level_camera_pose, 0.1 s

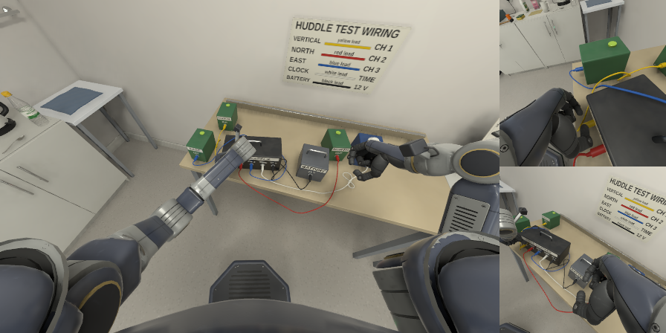R 292 394 272, -34 94 -1, -2 0 100, 9, tips 18 30 106, 18 64 108, 6 43 74, -10 40 66, -21 39 60. L -96 625 469, 19 91 37, 98 -18 -5, 10, tips 18 -30 106, 18 -64 108, 7 -44 72, -10 -40 62, -22 -40 56. Base. Camera 698, 0 81 58, 100 0 0
R573599318466594499498500600009t500500500i500500500m500500500r500500500l500500500 L476656367519591537598482495010t500500500i500500500m500500500r500500500l500500500 B500500500

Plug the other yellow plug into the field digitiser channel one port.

Ri500500499 L476646364512591539599489494010i500501500m500500502r500500502l501501504
